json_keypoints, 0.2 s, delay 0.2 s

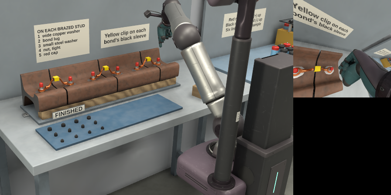R 673 -185 996, 0 0 -100, 87 -50 0, 0, tips 21 44 81, 17 47 124, 6 44 74, -10 40 66, -22 39 60. Base. Camera -712 1003 1539, 71 -57 -41, -61 -79 4
{"arm": {"points": [672.8, -184.7, 1116.0, 664.1, -180.1, 996.0, 681.5, -190.0, 996.0], "thumb": [21.1, 43.8, 80.5], "index": [17.4, 47.4, 124.0], "middle": [6.2, 43.7, 74.3], "ring": [-9.9, 39.8, 66.4], "little": [-22.3, 39.0, 60.0]}, "base": [0.0, 0.0, 0.000]}

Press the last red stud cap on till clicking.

{"arm": {"points": [592.1, -184.7, 1160.8, 583.3, -179.8, 1040.8, 600.7, -189.7, 1040.8], "thumb": [21.5, 43.8, 80.3], "index": [17.4, 47.5, 124.1], "middle": [6.2, 43.7, 74.2], "ring": [-9.9, 40.0, 66.5], "little": [-22.2, 38.6, 60.4]}, "base": [-0.1, 0.0, 0.000]}
